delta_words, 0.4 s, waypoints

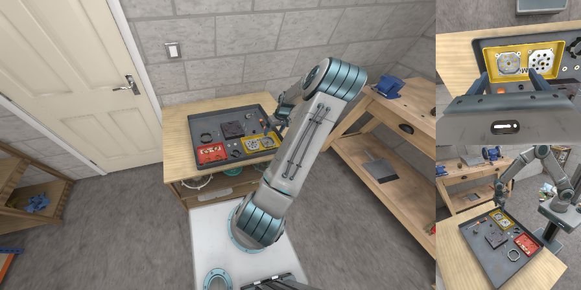R 326 632 581, 0 100 -1, -97 -1 -25, 89. Base. Camera 756, 0 79 61, 100 0 0

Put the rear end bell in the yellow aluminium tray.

R right 7 up 56 near 25 tipaway 0 open 21 B500500500
